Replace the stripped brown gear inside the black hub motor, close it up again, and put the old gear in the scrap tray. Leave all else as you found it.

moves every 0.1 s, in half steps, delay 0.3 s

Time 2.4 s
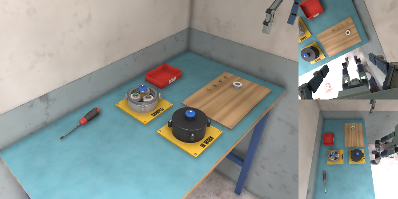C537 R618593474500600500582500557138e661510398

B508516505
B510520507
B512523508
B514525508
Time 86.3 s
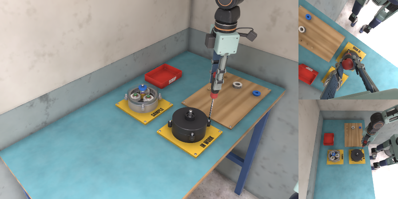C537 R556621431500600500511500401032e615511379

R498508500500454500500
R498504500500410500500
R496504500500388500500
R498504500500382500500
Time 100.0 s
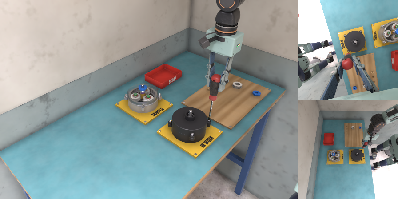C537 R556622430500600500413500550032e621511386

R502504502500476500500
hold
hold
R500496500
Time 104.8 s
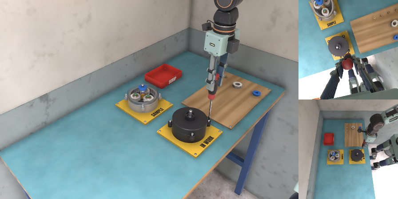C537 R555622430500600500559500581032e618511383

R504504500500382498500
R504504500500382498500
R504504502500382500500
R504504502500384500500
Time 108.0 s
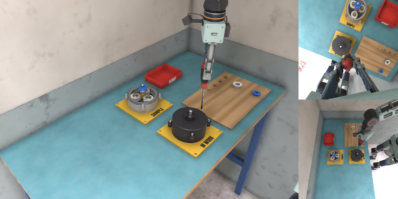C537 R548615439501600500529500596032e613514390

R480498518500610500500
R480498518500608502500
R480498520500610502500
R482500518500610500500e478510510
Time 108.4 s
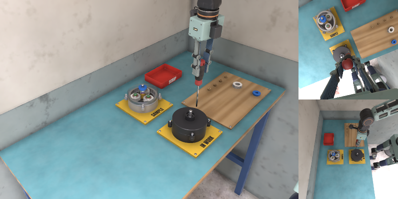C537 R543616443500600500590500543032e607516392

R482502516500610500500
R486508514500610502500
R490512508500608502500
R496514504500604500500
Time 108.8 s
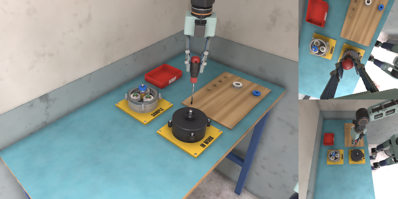C537 R539615447500600500593500463032e602518393

R498516502500598500500
R500514500500574500500
R500508500500546500500
R502504500500522500500
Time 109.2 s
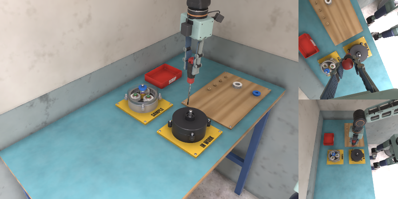C537 R538618449500600500538500408032e598520392

hold
hold
R500498500500500500500
hold
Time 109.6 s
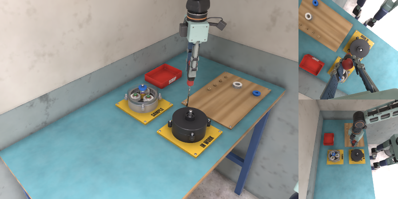C537 R538620449500600500509500400032e597520391

hold
R500500500
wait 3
R500502500
R500506500
R500508498
R500512498
R500512500
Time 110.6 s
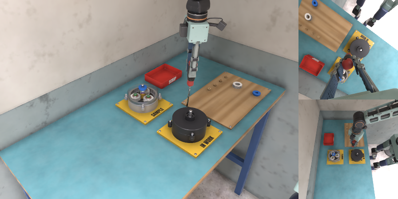C537 R538621449500600500509500400032e597520391

R500510500
R500506500500492500500
R500506500500452500500
R498506502500410500500
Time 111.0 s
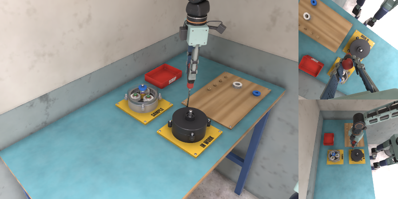C537 R538623449500600500509500400032e596520392

R498506500500388500500
R496506500500384500500
R498504498500384500500
R498504498500384500500
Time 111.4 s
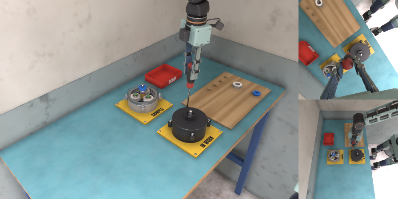C537 R537623449500600500559500420032e598520394

R498504496500386500500
R498504496500386500500
R500504496500386500500
R502504496500384500500
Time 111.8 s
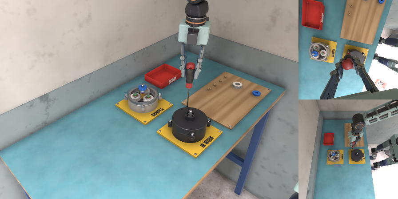C537 R537623449500600500600500493032e601520397

R502504498500386500500
R502504498500384498500e516504524
R502504498500384498500
R504504498500384498500
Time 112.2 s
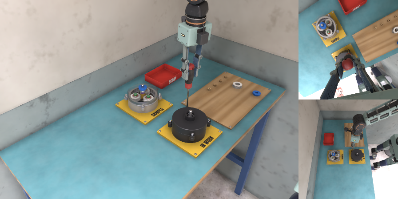C537 R537623448499600500571500570032e604520400

R504504500500384498500
R504504500500386498500
R504504502500386498500
R504504502500384498500
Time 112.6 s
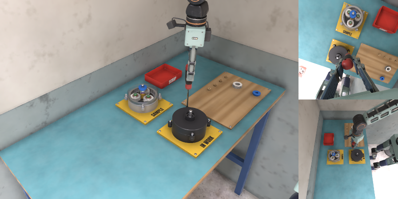C537 R537623447500600500493500600032e607521404

R504506502500386498500
R504506502500386498500
R504506504500386500500
R504506504500392500500e520514530
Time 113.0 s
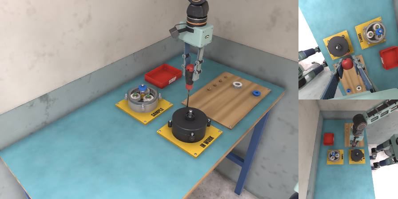C537 R538623447500600500420500560032e610522408

R502506502500430498500
R502506502
hold
R502506502500500500500
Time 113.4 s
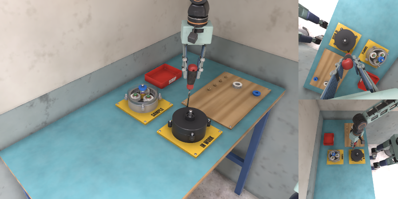C537 R538623448500600500400500493032e614524413

hold
hold
R500498500
R500492500500508498500
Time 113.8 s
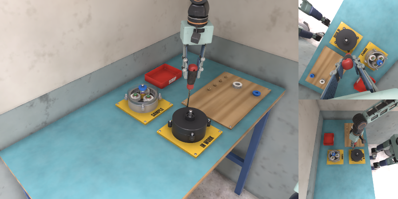C537 R538623448499600500400499491032e614524413

R498490500500548500500
R498494498500590500500
R498498496500610500500
R498498498500612500500
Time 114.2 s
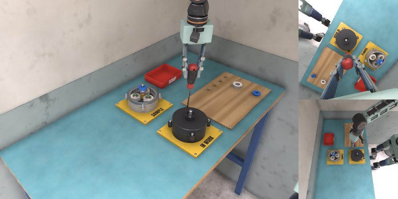C537 R538622448500600500400500507032e613524412

R498498498500614500500
R496498500500616500500
R496498500500614500500
R496500500500612500500
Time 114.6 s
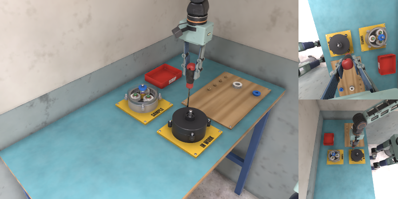C537 R538621447500600500437500578032e610522407

R498500500500614500500
R498500500500614500500
R498500502500616502500
R498500504500614500500
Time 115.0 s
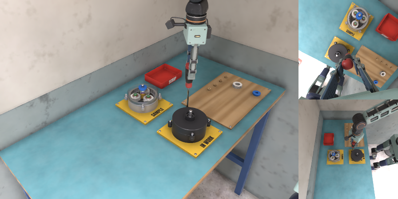C537 R537621448500600500518500598032e606521403

R500498504500614500500
R500500502500614500500
R502498502500614500500
R502500504500616500500
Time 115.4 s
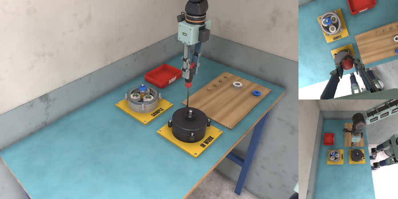C537 R536621448500600500586500551032e603520399

R502500504500614500500
R502500502500612500500e494498490
R502498502500612500500
R502500502500614500500
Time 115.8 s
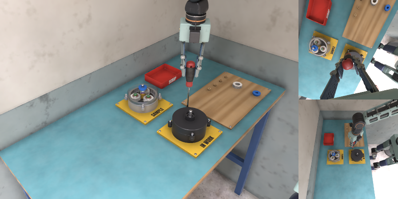C537 R537621449500600500594500467032e600520396

R504500500500616500500
R504500500500606500500
R502500500500566500500
hold
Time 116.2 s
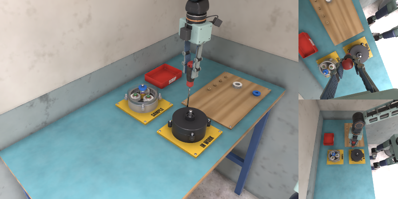C537 R537621449500600500537500407032e598520393

hold
R500502500
R500508500
R500512500500492500500
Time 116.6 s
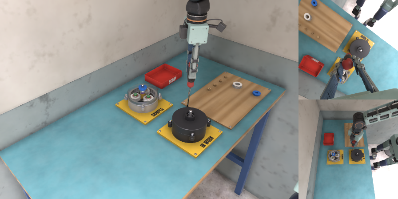C537 R538622449500600500509500400032e597520392

R498508500500454500500
R498504500502412500500
R498504500500388500500
R498504500500386500500
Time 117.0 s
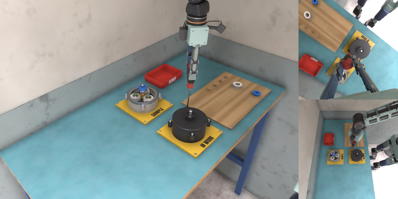C537 R537623449500600500523500403032e597520393

R498504498500386500500
R498504498500384500500
R498504498500384500500
R498504498500386500500
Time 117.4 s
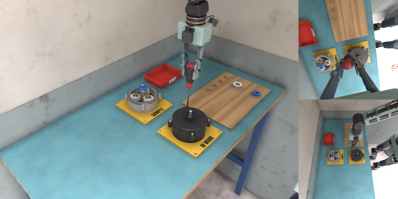C537 R537623449500600500588500452032e599520395

R500504496500384500500
R500504496500382500500e518502522
R502504498500384500500
R502504498500384498500
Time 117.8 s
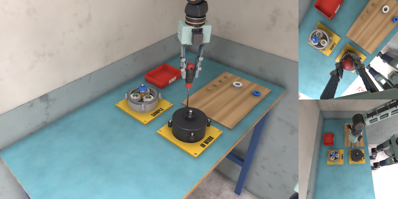C537 R536623448500600500594500534032e602520399

R502504498500384498500
R502506498500386498500
R504506500498384500500
R504506502498384500500
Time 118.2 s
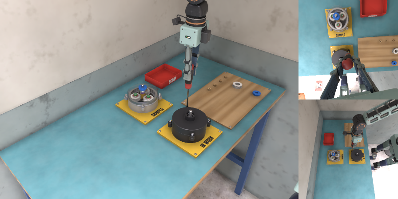C537 R537623447500600501535499594032e606521402

R504506502500384498500
R504506500500384498500
R504506502500384498500e520510528
R504506502500386500500
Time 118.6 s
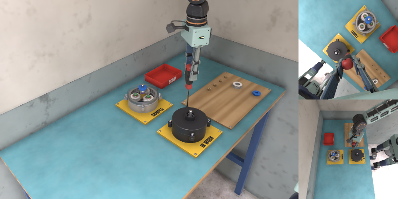C537 R537623447500600500453500588032e609522406

R504506504500386500500
R502506504500392498500
R500506504500430498500
R502506502500474500500
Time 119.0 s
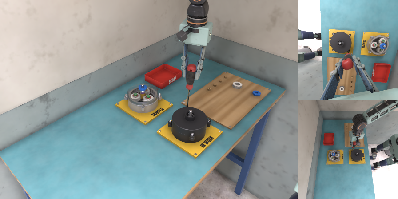C537 R538622448500600500403500522032e613523411

R502506502
hold
hold
R500498500
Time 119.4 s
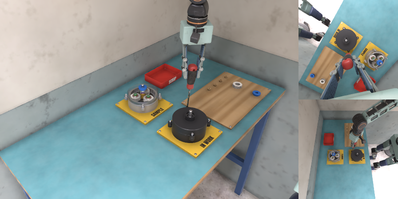C537 R538622448500600500400500492032e614524413

R500492500500508500500
R500490500500546500500
R498494498500590500500
R496498498500612500500
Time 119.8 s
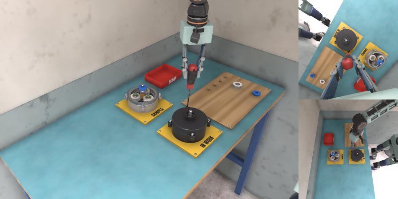C537 R538622448500600500400500494032e614524413

R496498498500614500500
R498498500500614500500
R498500500500614500500
R496500500500612500500
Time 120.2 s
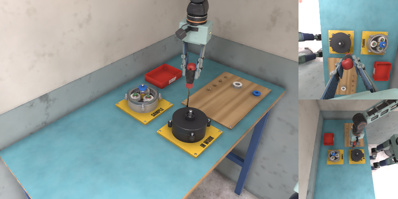C537 R537621448500600500423500563032e611522408

R496498500500614500500
R498498502500614500500
R498500502500614500500
R498500502500612502500
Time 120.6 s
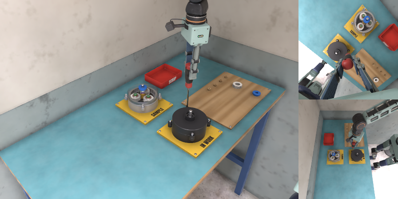C537 R537621448500600500497500600032e607521404

R500500502500614502500
R502498504500614500500
R500500504500614500500e490500492
R500500502500614500500
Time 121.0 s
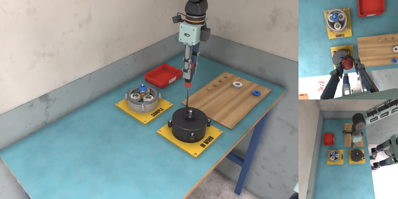C537 R536621448500600500574500568032e604520400

R502500502500616500500
R502498502500614500500
R502498502500614502500
R504500502500612502500
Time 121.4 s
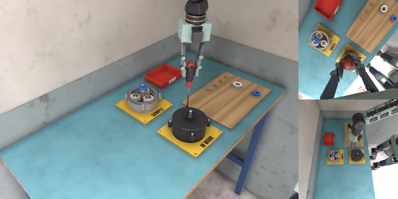C537 R537621449500600500599500489032e601520397

R504500500500616500500
R504500500500614500500
R502500500500606500500
R502500500500568500500
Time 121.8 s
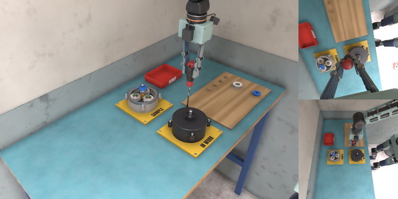C537 R537621449500600500557500418032e599520394

hold
R502502500500504500500
R502504500
R500508500
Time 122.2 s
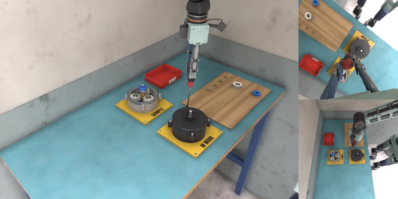C537 R538621449500600500509500400032e597520392

R498510500500492500500
R498508500500452500500
R498504502500410500500
R498504502500390500500
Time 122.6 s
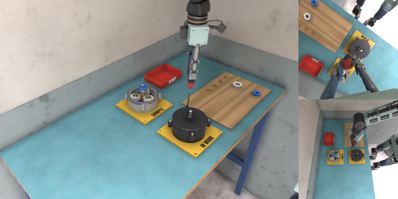C537 R538623449500600500511500401032e597520392

R498504500500384500500
R498504498502384500500
R498504498502384500500
R498504498500386498500
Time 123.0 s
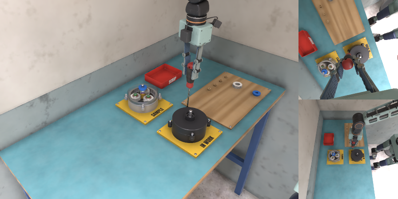C537 R537623449500600500575500434032e599520395

R498504500500384498500e514504524
R498504498500384500500
R500504498500384500500
R500504498500384500500
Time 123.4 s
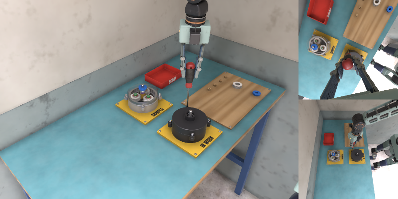C537 R536623449500600500599500514032e602521399

R502506498500382500500
R502506498500384500500
R502506498500386500500
R502506498500384498500
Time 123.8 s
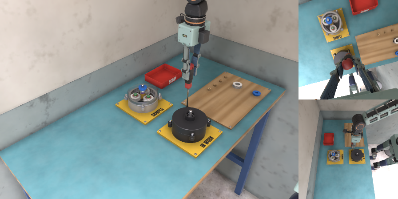C537 R536623448500600500554500584032e605521402

R504506498500382498500
R504506500500384500500
R504506502500384500500e522508526
R504506502500386500500
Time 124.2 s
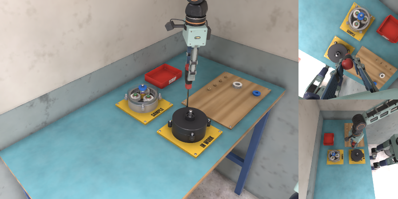C537 R537622447500600500472500596032e608522406

R504506502500384498500
R504506502500384498500
R502506504500392500500
R502506504500434500500
